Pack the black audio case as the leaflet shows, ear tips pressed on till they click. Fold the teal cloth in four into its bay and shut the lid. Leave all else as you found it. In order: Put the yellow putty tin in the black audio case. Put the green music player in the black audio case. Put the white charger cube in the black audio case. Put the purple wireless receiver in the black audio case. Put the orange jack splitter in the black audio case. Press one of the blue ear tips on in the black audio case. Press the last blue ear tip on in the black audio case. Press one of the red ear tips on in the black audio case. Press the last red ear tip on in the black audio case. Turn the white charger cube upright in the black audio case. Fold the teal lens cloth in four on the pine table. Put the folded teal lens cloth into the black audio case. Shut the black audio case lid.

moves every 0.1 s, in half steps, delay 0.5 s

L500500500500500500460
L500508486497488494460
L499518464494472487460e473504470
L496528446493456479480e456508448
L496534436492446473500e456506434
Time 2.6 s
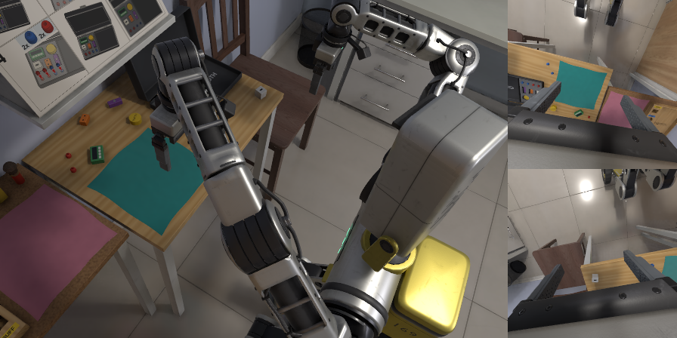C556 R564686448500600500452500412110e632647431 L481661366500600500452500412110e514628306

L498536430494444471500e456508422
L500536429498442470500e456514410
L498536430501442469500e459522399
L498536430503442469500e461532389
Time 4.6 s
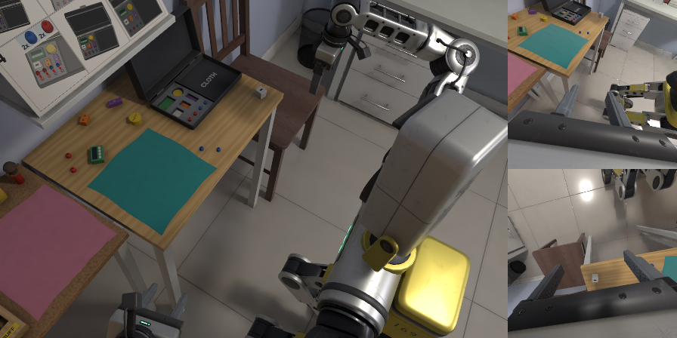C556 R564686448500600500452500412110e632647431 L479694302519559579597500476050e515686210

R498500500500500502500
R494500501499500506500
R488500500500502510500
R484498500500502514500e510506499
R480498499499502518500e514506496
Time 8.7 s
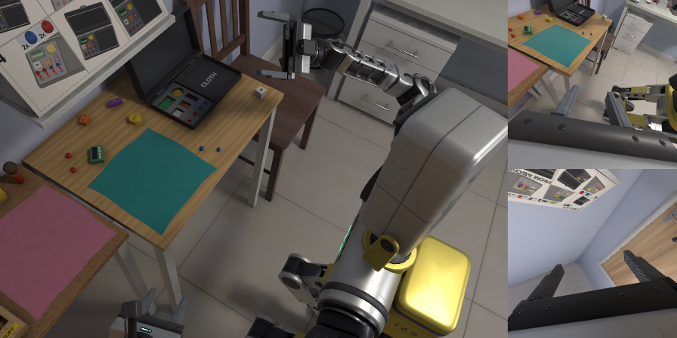C556 R515640418417465457503575434110e628686443 L479694301519559579597500477050e516686210

R508576448565480490500
R514584457567478486500
R520590471566478480500e507412493 Le500500498
R526592486565480474500e509404491
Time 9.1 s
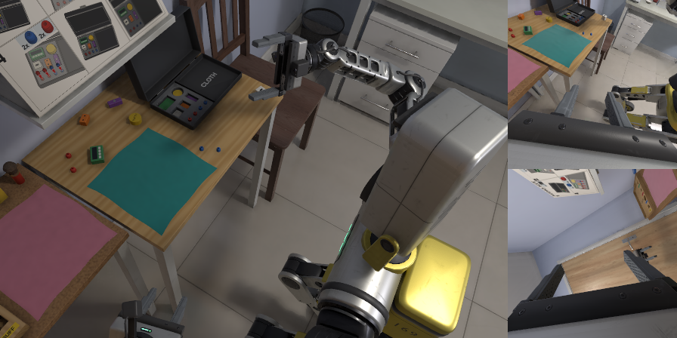C556 R513650404422489438503598479110e622686445 L479694301519559579597500477050e516686210

R539606504574482469500e508416489
R546612525581484462500
R547592542573490463500
R537564545558496469500
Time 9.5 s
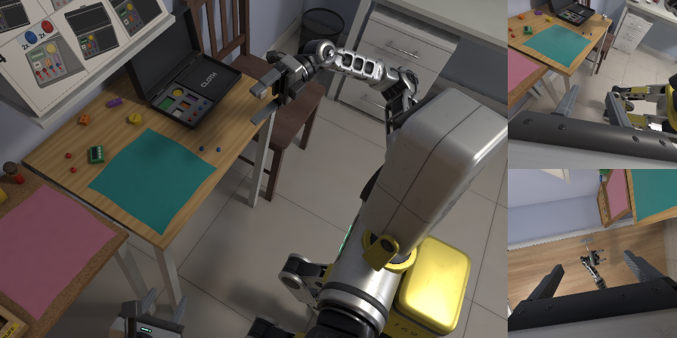C556 R515666395433526431511596525110e617681445 L479694301519559578597500477050e516686210

R533546548548500473500e489474496
R532532550545504475500e493470493
R530522552541506480500e495478495
R526516551538508482500e493480495
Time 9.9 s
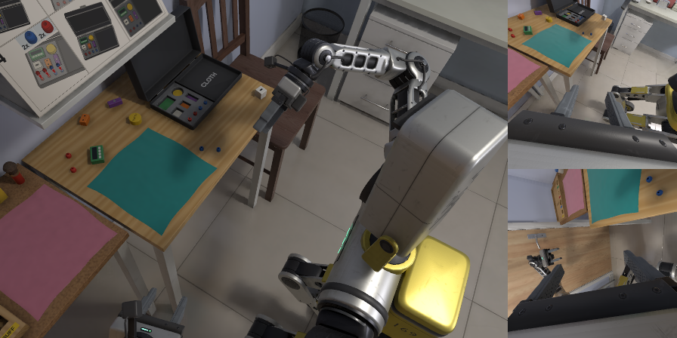C556 R524686399451570449525568569110e617669444 L479694301519559579597500477050e516687210

R523510547534508483500
R522502541530508485500
R520498537525508488500
R517498532521506491500
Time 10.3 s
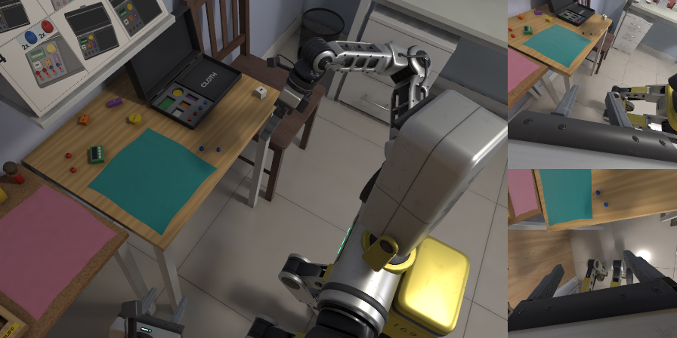C556 R531694409465591478537535586110e616664443 L479694301519559579597500477050e516687210

R512498525515506494500
R509496517512504496500
R505498509508502497500
R503500504
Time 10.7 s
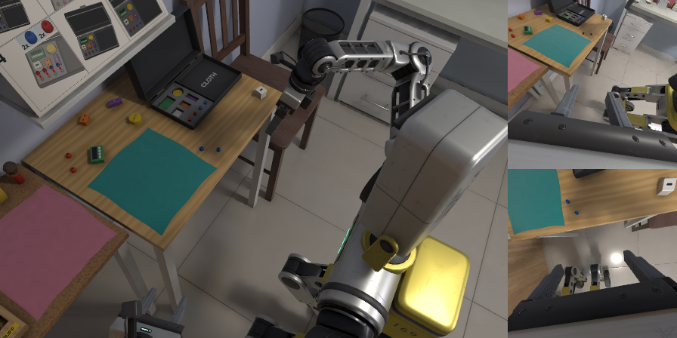C556 R535695419475597501545510589110e615660442 L479694301519559579597500477050e516687210

hold
hold
B500500499
B500500494
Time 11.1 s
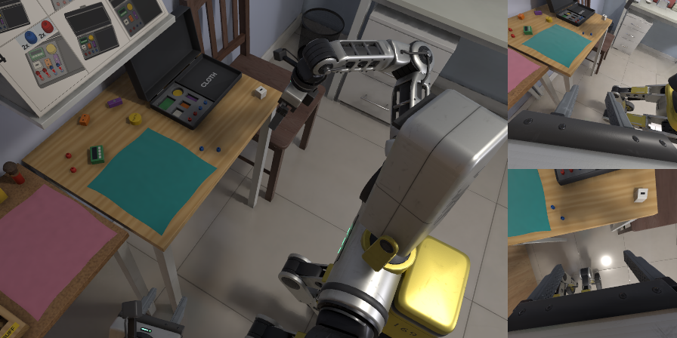C556 R538694423478597511548500588110e615660442 L479694301519559579597500477050e516687210

B501500485
B502500475
L500500502 B502500466
B502500457
R502500500 L500500502 B502500449
R502500502 B503500442
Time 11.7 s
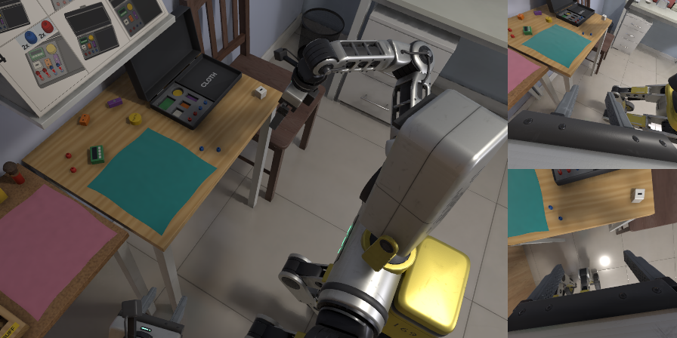C556 R539694424479597512549500587110e617659441 L479694303520559578597500475050e513687211

B504500436
B504500430
B504499426
B504499423
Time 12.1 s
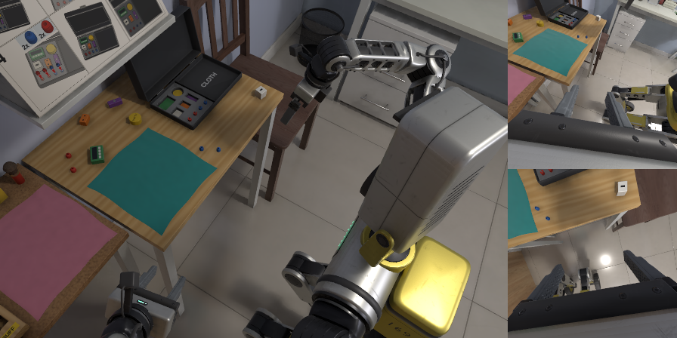C556 R551694429480597514558500581110e632660437 L477694316529559576593500465050e500687222

R500500500500502500500 B504500421
L500500500 B504500420
B505500420
B505500422
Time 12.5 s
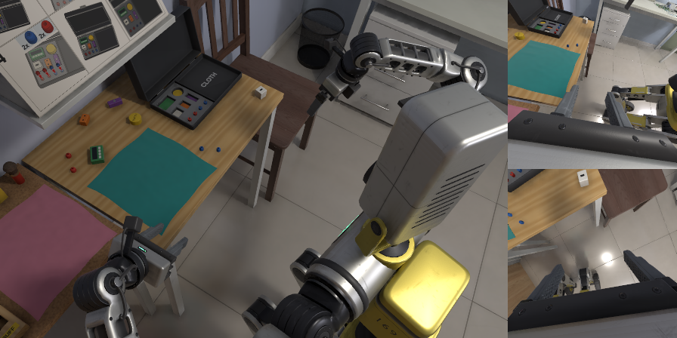C556 R573694436483597518573500568110e655660427 L478694340543559568584500446050e480687244

B504500424
B503499428
B503499432
B504500438
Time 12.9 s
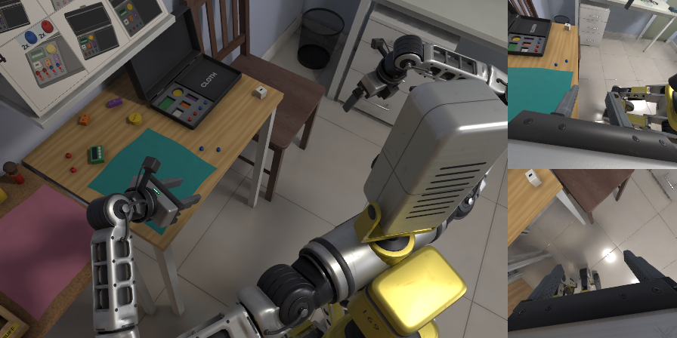C556 R601694438488597521588500548110e678660409 L485694367559559556569500428050e465687274

B503500445
B503500453
B502500461
B502500470
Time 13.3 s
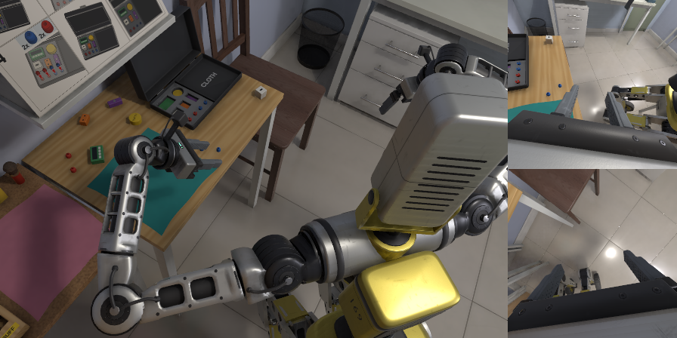C556 R626694433493597524596500526110e695660388 L498694391570559541551500414050e457687304

R498500500 L498500498 B501500479
B500500488
R498500500500498500500 L498500498 B503500496
B513500500
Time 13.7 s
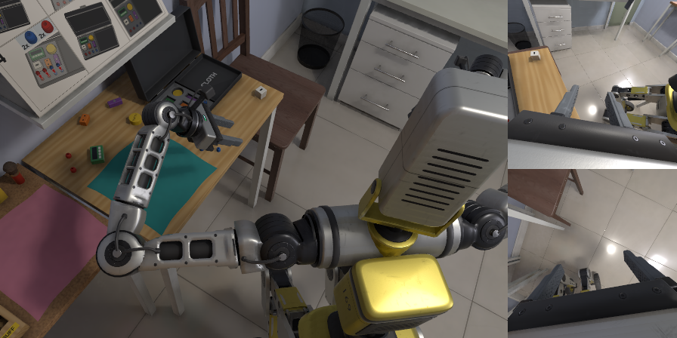C556 R644694427497597524599500511110e703660373 L510694406575559529536500407050e456687325

B528500501
B542500500
B552500500
B557500500
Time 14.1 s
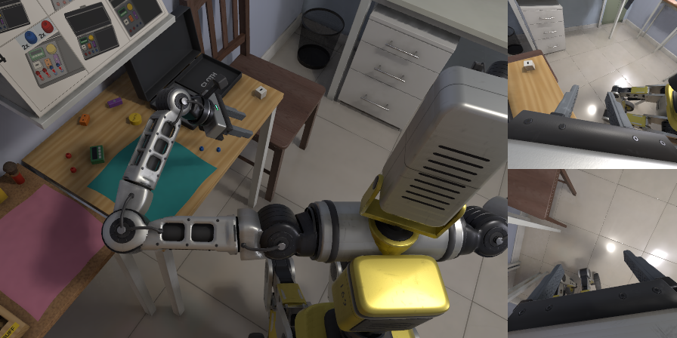C556 R649694424499597524600500505110e705660369 L515694410577559525531500405050e456687331

B557500500
B553500499
B544500499
B531500500
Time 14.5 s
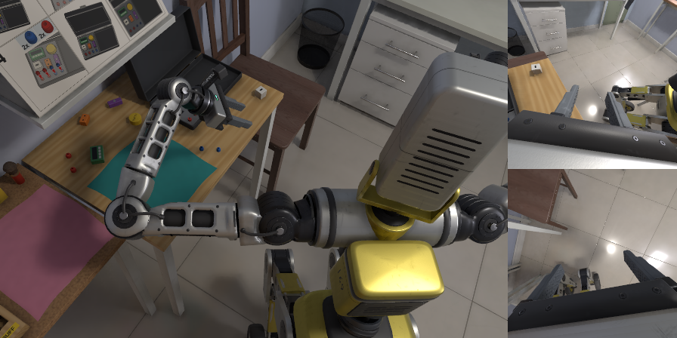C556 R648694438498597525600500506110e704660385 L514694423577559525531500405050e455687347

B515500500
R500498498 B503500503
B499500509
B500500519
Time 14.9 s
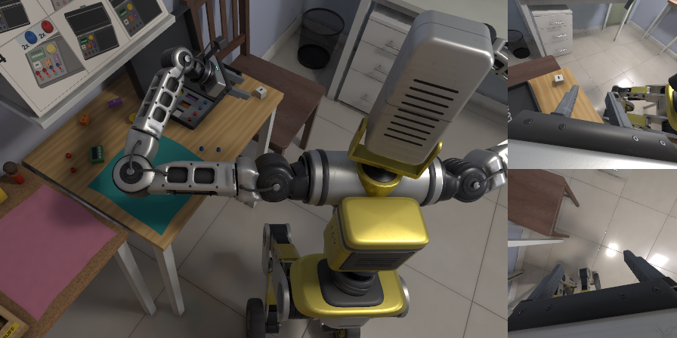C556 R647694462498597524600500506110e703660408 L512694448577559525531500405050e454687370

B501500529
R498500500 B502500538
L498500498 B503500546
B504500553
